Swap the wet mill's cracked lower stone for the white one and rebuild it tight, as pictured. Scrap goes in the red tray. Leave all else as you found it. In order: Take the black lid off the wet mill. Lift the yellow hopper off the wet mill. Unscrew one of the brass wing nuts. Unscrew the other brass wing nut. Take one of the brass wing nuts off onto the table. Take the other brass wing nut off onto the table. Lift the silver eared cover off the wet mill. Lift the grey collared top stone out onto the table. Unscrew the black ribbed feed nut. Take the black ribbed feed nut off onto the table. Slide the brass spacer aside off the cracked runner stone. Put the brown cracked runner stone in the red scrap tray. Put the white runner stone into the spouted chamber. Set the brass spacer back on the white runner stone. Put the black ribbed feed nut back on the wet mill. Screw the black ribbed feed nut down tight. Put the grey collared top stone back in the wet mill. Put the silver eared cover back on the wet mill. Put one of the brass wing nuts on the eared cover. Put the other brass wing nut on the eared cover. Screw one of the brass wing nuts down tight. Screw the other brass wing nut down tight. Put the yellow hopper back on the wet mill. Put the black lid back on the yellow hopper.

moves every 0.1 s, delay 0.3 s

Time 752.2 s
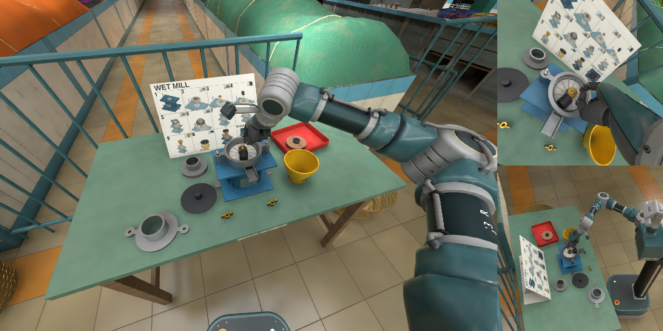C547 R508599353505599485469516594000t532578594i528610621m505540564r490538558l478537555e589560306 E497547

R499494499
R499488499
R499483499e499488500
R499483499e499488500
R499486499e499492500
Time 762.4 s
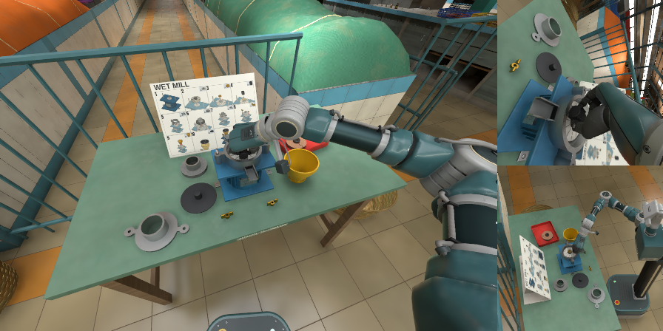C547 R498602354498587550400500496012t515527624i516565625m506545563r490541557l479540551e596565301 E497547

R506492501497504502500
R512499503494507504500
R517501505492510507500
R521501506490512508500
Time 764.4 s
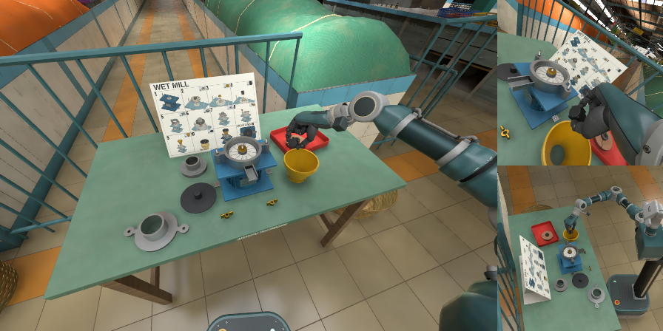C547 R542602365470595500432478570012t515527624i516565625m506545563r490542556l478541551e615568280 E497547

R530511506490513508500
R529512506490513508500
R529514506489512508500
R530516506489512509500
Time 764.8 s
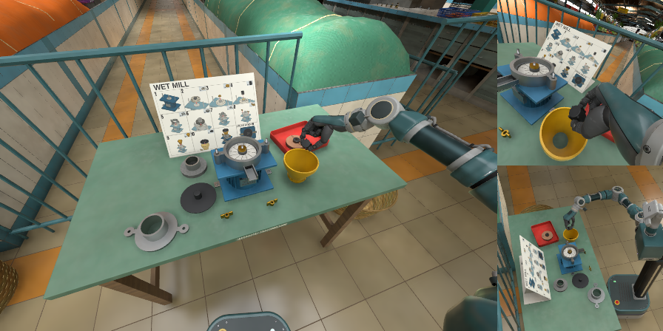C547 R555607368456590492450483585012t515527624i516565625m506545563r490542556l478541551e617569276 E497547

R529518506490512509500
R529523505490513508500
R528527505490512508500
R524535504492509506500
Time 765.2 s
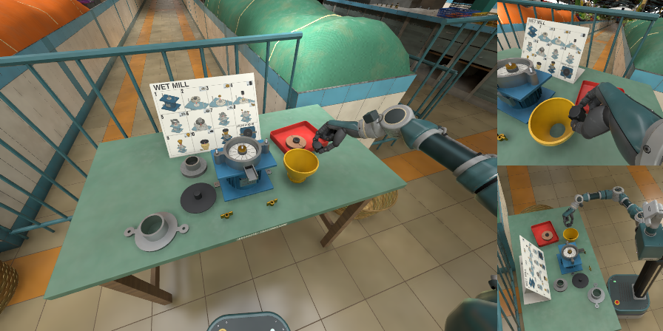C547 R566613371445583488465491593012t515527624i516565625m506545563r490542556l478541551e617572275 E497547

R518541503495505503500
R510541501e492515508
R504536500500501500500e493512506
R500526499
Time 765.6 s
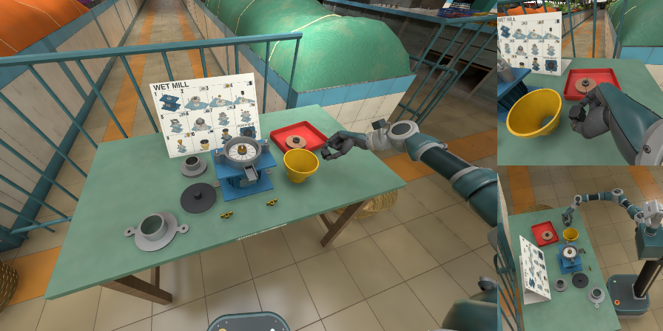C547 R576629373436576486478500598012t515527624i516565625m506545563r490542556l478541551e615577276 E497547

R499517498
R498508499
hold
hold
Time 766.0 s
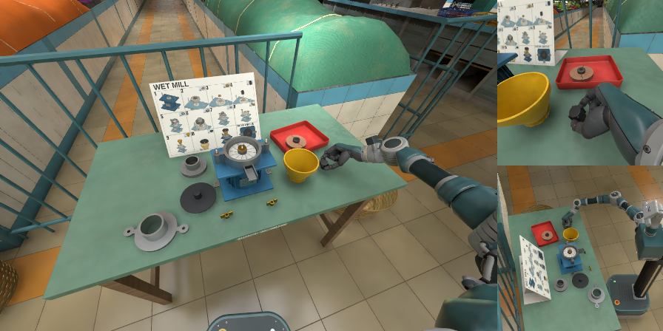C547 R577638373436575486479500598012t515527624i516565625m506545563r490542556l478541551e613581278 E497547

hold
hold
hold
hold
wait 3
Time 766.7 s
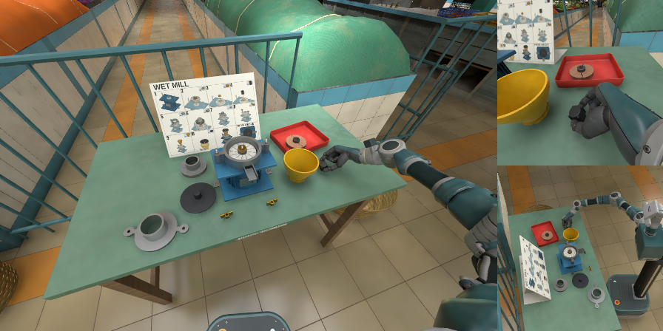C547 R576639373436576486479500598012t515527624i516565625m506545563r490542556l478541551e613581278 E497547

hold
R500502498
R500505498
R499507499
R498506499
R499504499
R499502498
R499502498
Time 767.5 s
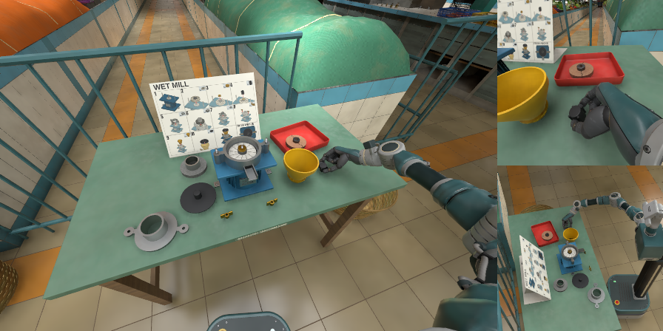C547 R577641373436576486479500598012t515527624i516565625m506545563r490542556l478541551e612583278 E497547

hold
hold
hold
hold
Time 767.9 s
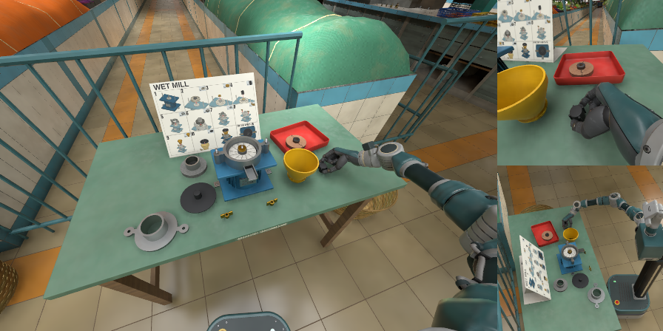C547 R577642373436576487479500598012t516528624i516565625m506545563r490542556l478541551e612583278 E497547

R498501499
hold
hold
hold
hold
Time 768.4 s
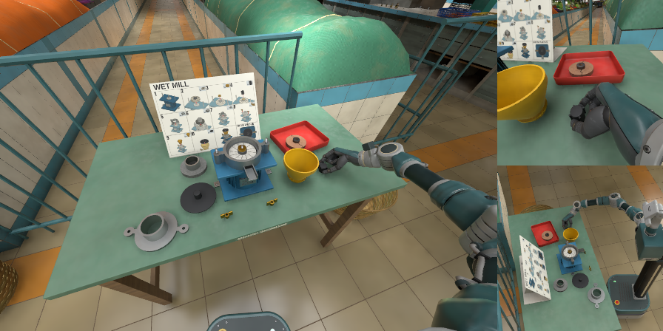C547 R577642374436576487479500598012t516528624i516565625m506545563r490542556l478541551e612583279 E497547

R499501498
R500501499
hold
R500501499
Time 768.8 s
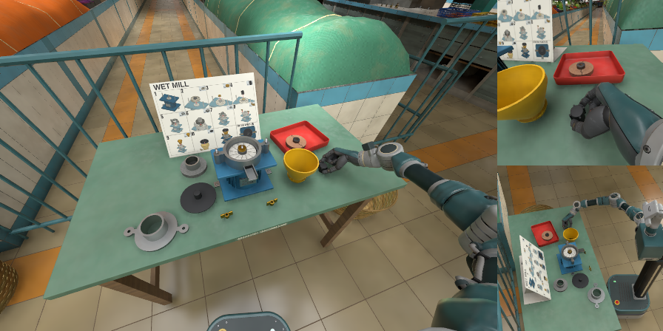C547 R577642373436576487479500598012t516528624i516565625m506545563r490542556l478541551e612583279 E497547

R500500499
R501500499
R501501499
R501501499
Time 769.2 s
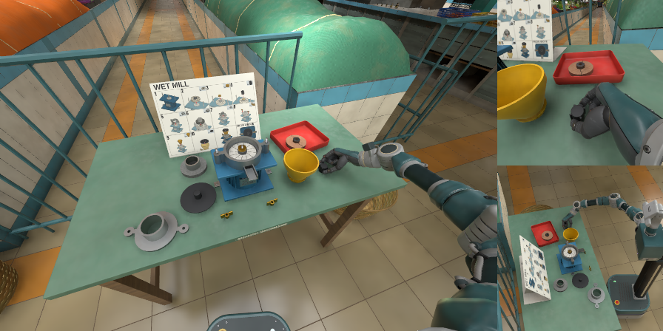C547 R577642374436576486479500598012t517528624i516565625m506545563r490542556l478541551e612583279 E497547

R501501499
Rt499512496r500501499
R501500499
R501501499
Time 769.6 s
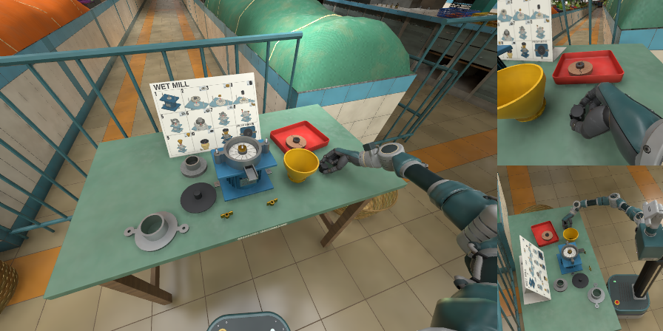C547 R578642374436576487479500598012t517528624i516565625m506545563r490542556l478541551e612584279 E497547

R501501499
hold
hold
hold
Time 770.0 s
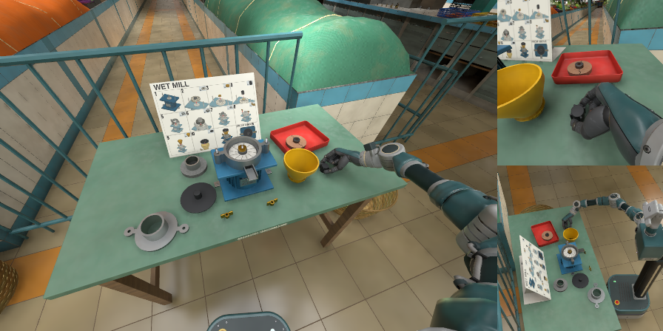C547 R579643374436576487479500598011t517528623i516565625m506545563r490543556l478541551e612584279 E497547

R499499499t499506499i500495499
Rt499500500i500499500
R500500499t500499500i500501500
Rt500499500i500502500
Rt500498500i500502500
Rt500497500i500503500
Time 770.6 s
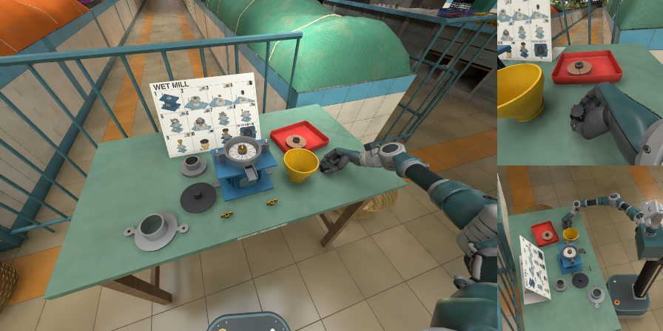C547 R579643374436576486479500598014t516527624i516566625m506545563r490543556l478541551e612584279 E497547

Rt500491500i500511500m500499504r500500503l500499502
Rt499489501i499513500m500499506r500499504l501498505
Rm500500507r500498507
Rt499494500m500500506l500499503
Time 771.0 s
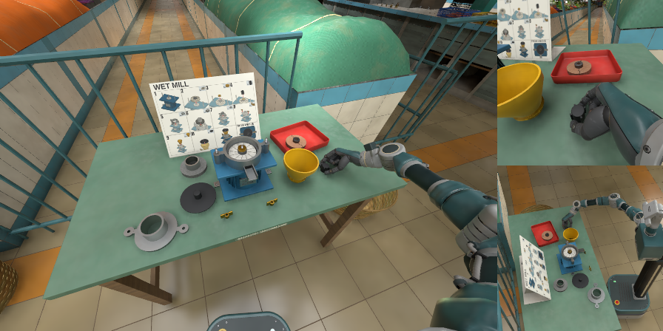C547 R579643374436576486479500598022t516521624i516573625m506544565r490542557l478541552e612584279 E497547

Rm500500505r500501503l500500502
Rm500499504r500500502l500500502
R500494499t500499500r500500502l501499502
R502486500m500500501l501500502
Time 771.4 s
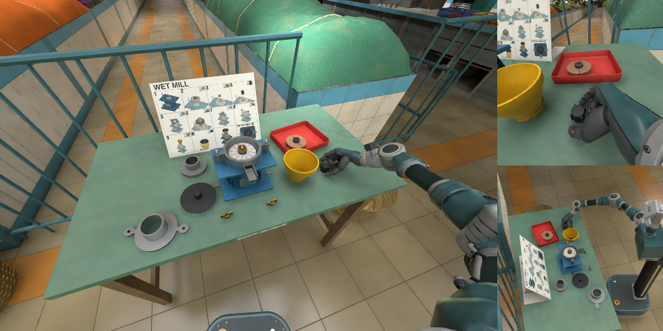C547 R579643374436576486479500598033t515514624i515580625m506544572r490541563l478539557e612584279 E497547

R503480501r500500502
R502479501r500499501
R500482500r500499501l500500501
R499487499
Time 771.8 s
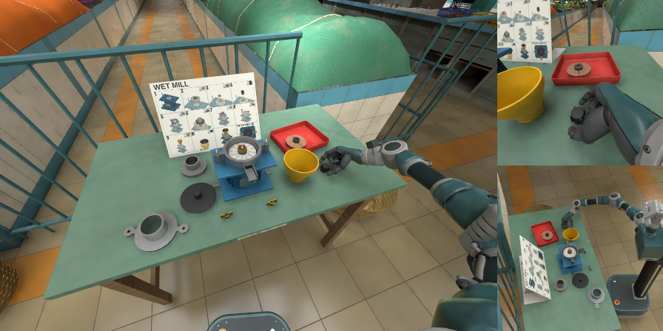C547 R579638374436576486479500598034t515513624i515580625m506543574r490541565l479539559e613582278 E497547

R499492498
R499496499
hold
hold
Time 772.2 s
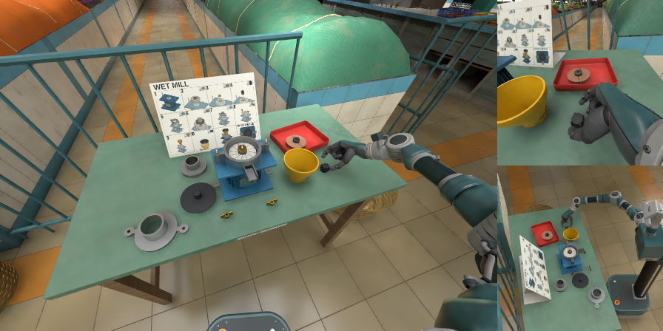C547 R580633374436576486479500598034t515513624i515580625m506543574r490540566l479539560e614580278 E497547

hold
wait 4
R498498499500501497500t500495500i500505500
R498498499501502494500t500491500i500509500
R497498498501503489500
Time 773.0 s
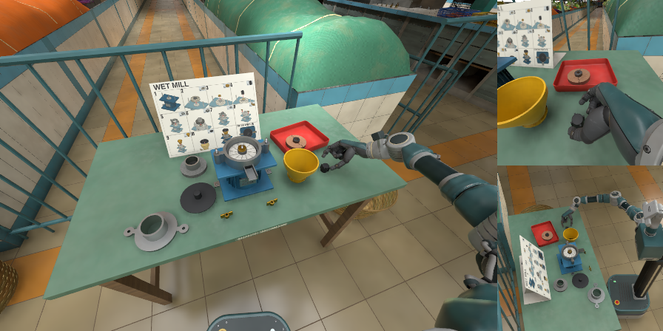C547 R580633374436576486479500598034t515513624i515580625m506543574r490540566l479539560e614580278 E497547

R497499498501503486500
R495497499502504484500
R495498499502504483500
R494498498502504483500
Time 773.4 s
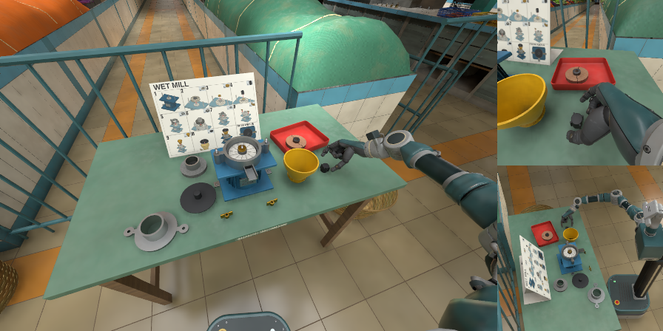C547 R579633374449585490483502599047t515504624i515589625m506543574r490540566l479539560e616576276 E497547

R495498499502504483500
R495499499502504483500e500489503
R495499499502504483500e499488505
R495499499501504484500e498492505
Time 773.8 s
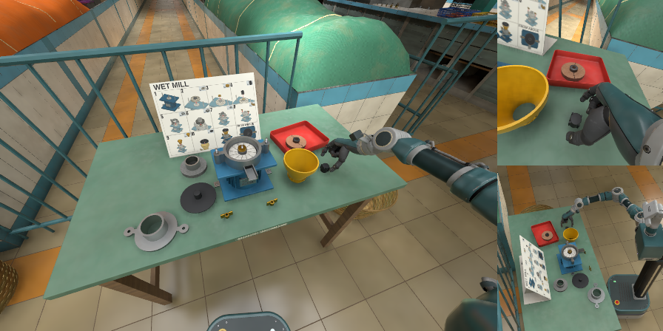C547 R579633374467594495489502599047t515504624i515589625m506543574r490540566l479539560e617571275 E497547

R495499499501504486500
R496500499501504488500
R497500499501503490500
R497499499501502493500
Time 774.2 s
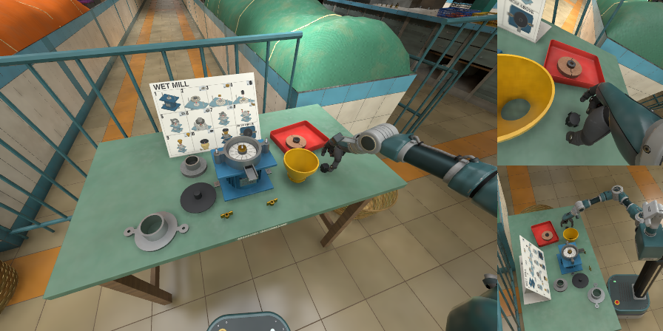C547 R578633375490600498496501600047t515504624i515589625m506543574r490540566l479539560e617568277 E497547

R497499499501501495500
hold
hold
hold
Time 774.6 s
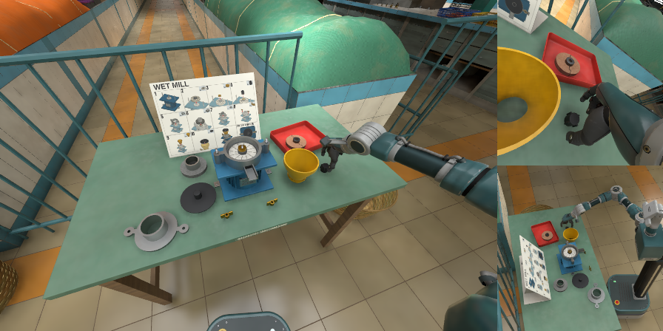C547 R578633375499600500499500600047t515504624i515589625m506543574r490540566l479539560e616567278 E497547

Ri500501500m500500501
Rt500496501i502505501m499501512
Rt500491500i505511500m498514534
Rt500486499i506513499m499537547
Rt500488498i507510498m501558538
Ri505506499m502545518
